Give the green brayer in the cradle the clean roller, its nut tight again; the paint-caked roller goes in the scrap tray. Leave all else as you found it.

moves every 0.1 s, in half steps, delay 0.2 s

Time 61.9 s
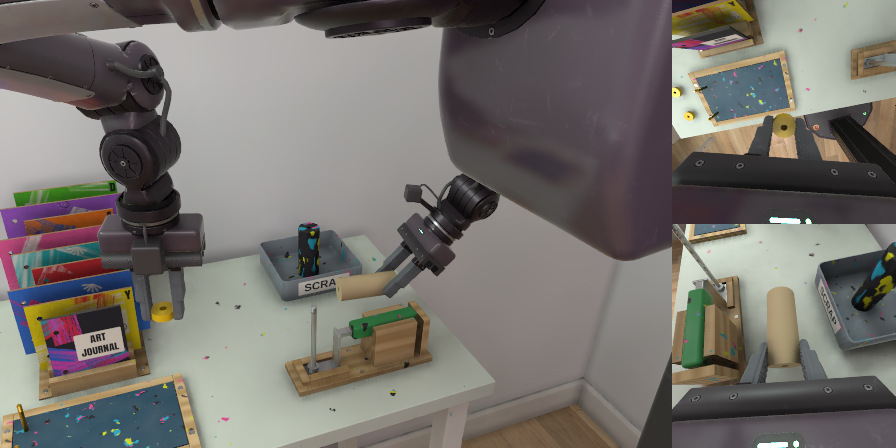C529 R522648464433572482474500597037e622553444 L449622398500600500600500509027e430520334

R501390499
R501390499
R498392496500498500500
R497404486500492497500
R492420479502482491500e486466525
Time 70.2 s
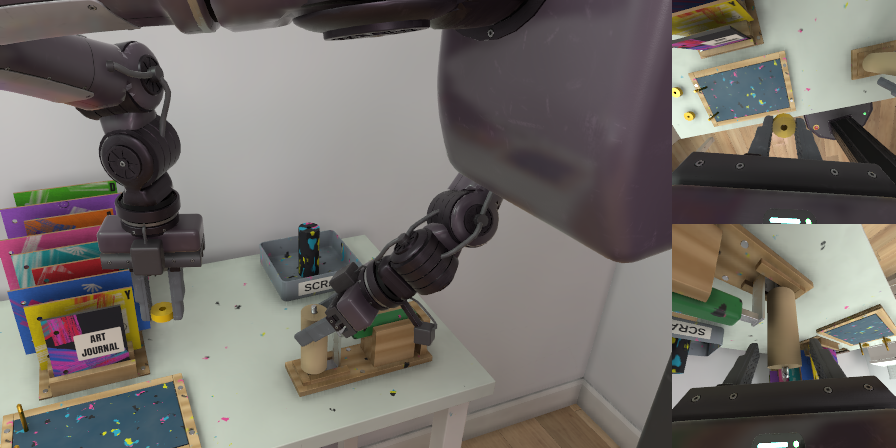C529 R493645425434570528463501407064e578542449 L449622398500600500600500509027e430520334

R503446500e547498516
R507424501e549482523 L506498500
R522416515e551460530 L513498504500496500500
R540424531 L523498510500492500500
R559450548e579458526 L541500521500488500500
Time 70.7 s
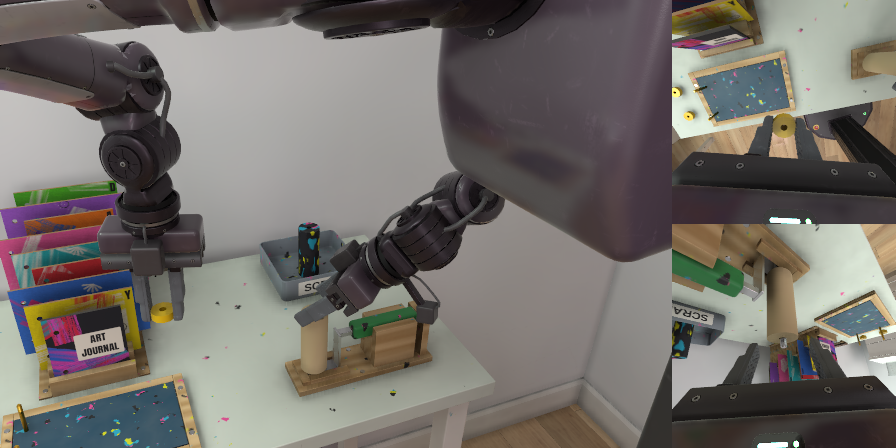C529 R493634424434570528462501407064e587540453 L449622398500600500600500509027e430520334

R575476560e609482511 L558502531500484500500
R584488566499500501500e627498494 L574502541500478500500
R585490567e620488488 L584502544500474500500
R585492567500500500500e601476484 L585502543500472500500e523520575
R579490564e595476476 L583502543500472500500e527520577
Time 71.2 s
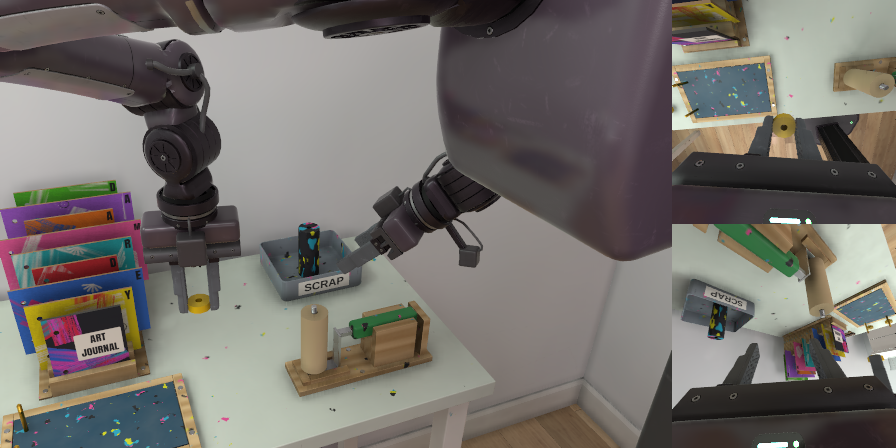C529 R512621440434570527463500407064e619531456 L463623406500600500597500526027e433525348

R573490559e584476474 L581504545500474500500e535524578
R565492551 L583504543500474500500e540524575
R547494538 L575502539501476501500
R529498521 L562502533503478500500
R512498508 L543500521501484499500
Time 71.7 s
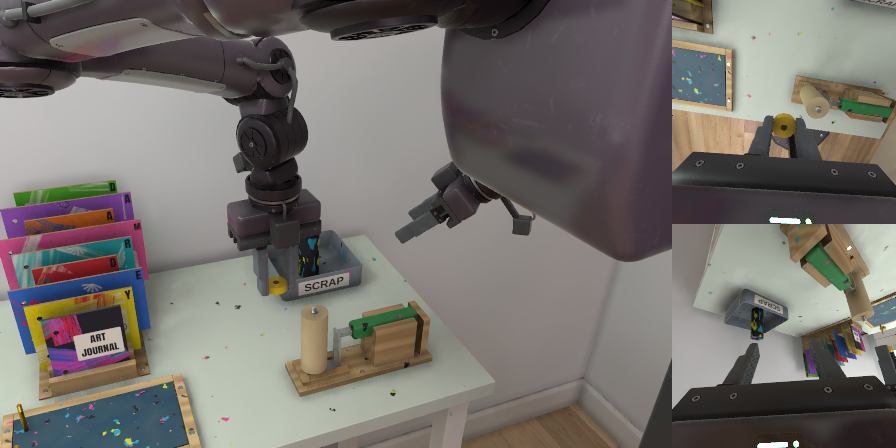C529 R532619457433569527463500407064e640524450 L486624419500600499587500549027e442530368

L523500510500492500500
L509500502
R498498496
L500498497
hold
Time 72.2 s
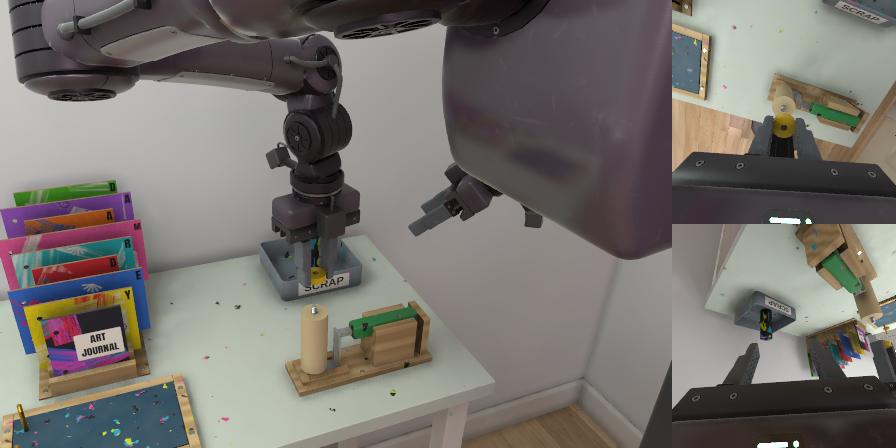C529 R535619459434570527463500407064e641523450 L495624424500600500582500558027e446533373

hold
hold
R498500496 L497498497
R497500494
hold
hold
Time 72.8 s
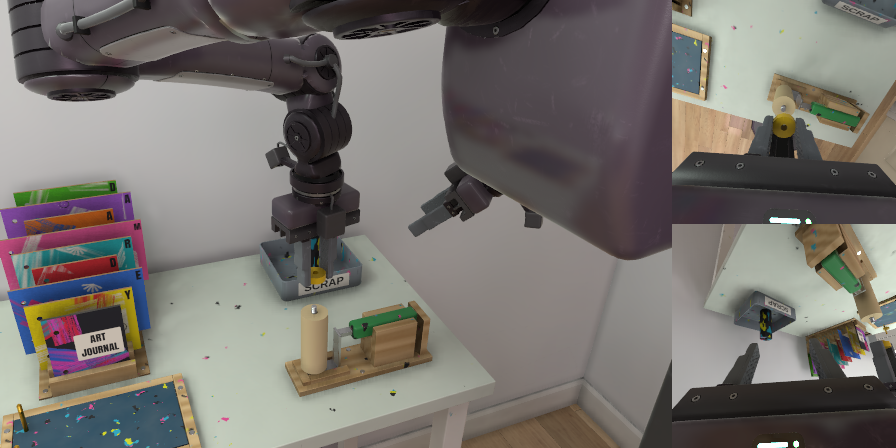C529 R534619459434570527463500407064e641523450 L495624424500600500582500558027e446533373

R500498497
hold
L500506497
L500516497
L501528496
L500540494
L500542497
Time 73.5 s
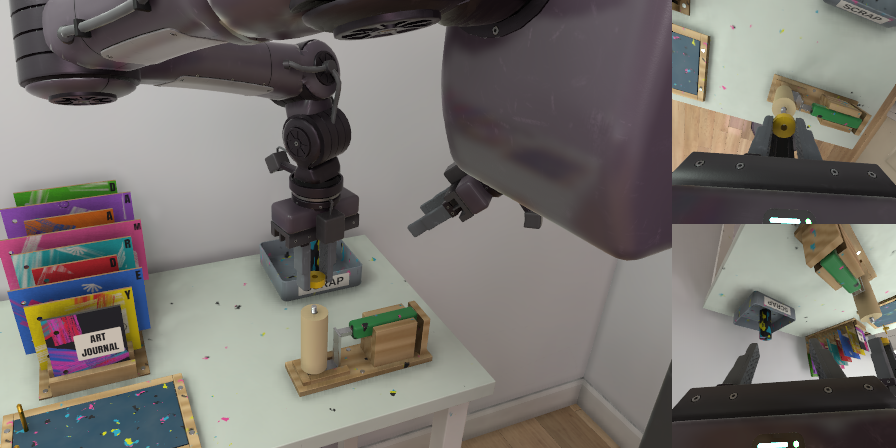C529 R534619459434570527463500407064e641523450 L495627424500600500582500558027e447533373

L500532497
L500520497
L500514497
L500510497
hold
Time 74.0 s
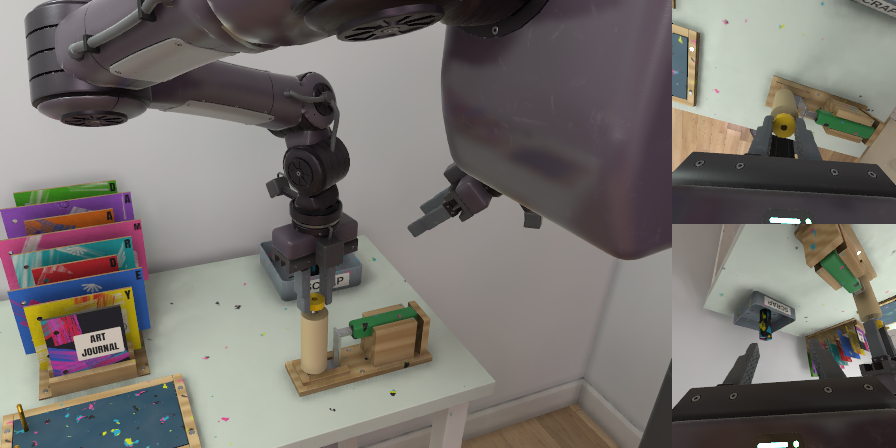C529 R534619459434570527463500407064e641523450 L495636424500600500582500558027e449538373

hold
hold
L500502497500522500500e500490508
L500502497500548500500
L500504497500576500500
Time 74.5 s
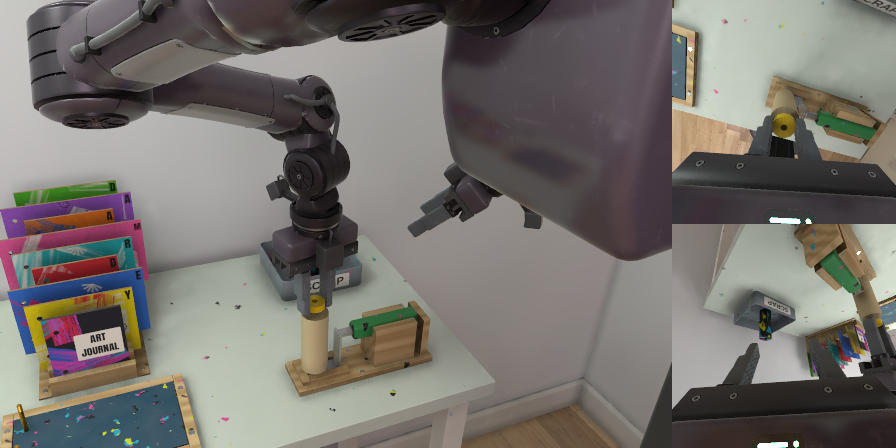C529 R534619459434570527463500407064e641523450 L495636424500600500583500556027e449538373

L500504497500598500500
L500504497500606500500e504470522
L500504497500608500500
L500504497500608500500
L501504496500610500500
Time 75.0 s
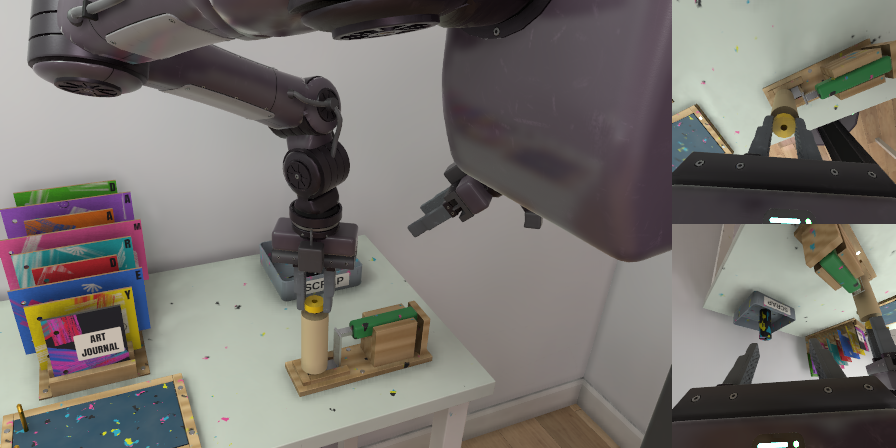C529 R534619458434570527463500407064e641523450 L495636424500600500595500467027e449530378

L501504496500610500500e511472524
L501504496500608500500
L501504496500608500500e515466528
L501504496500610500500
L500504497500610500500e509490511
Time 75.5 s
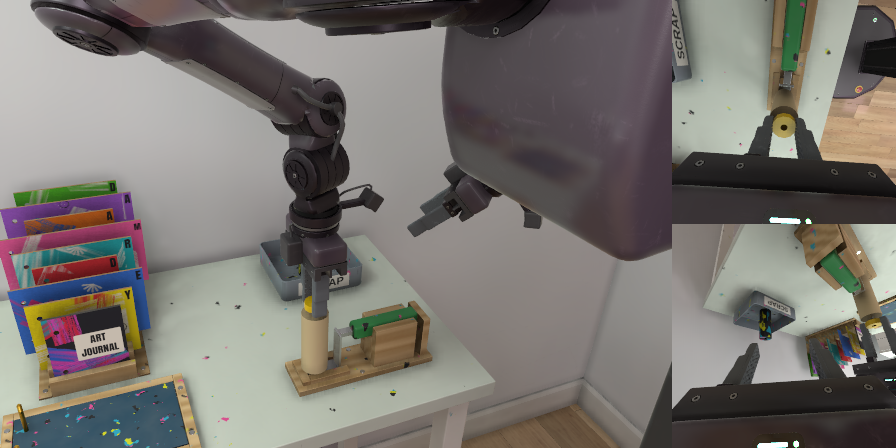C529 R534619458434570527463500407064e641524450 L495636424500600500521500402027e451522383

L500504497500608500500e506502505
L501504496500608500500e506502505
L501504496500610500500e504502504
L501504496500610500500e503504503
L501504496500608500500e501504501
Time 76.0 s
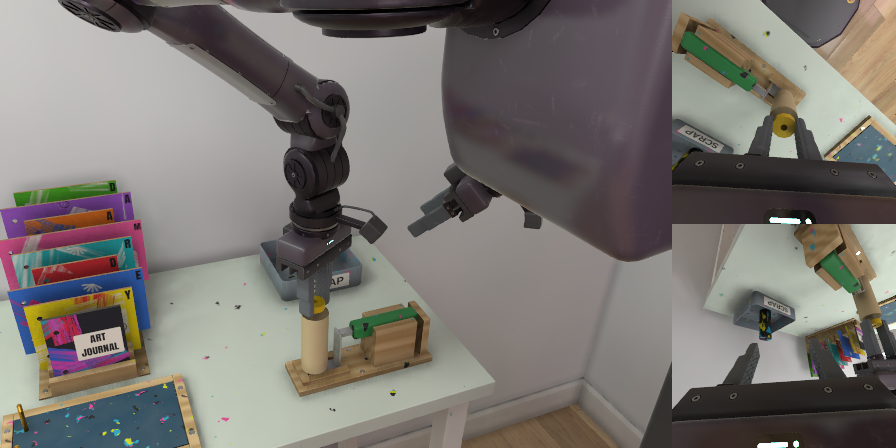C529 R534619459434570527463500407064e641523450 L495636424500600500427500432027e452519385

L501504496500608500500e501508499
L500504497500608500500e503506500
L500504497500608500500e503500503
L501504496500610500500e503502503
L500504497500610500500e500504500
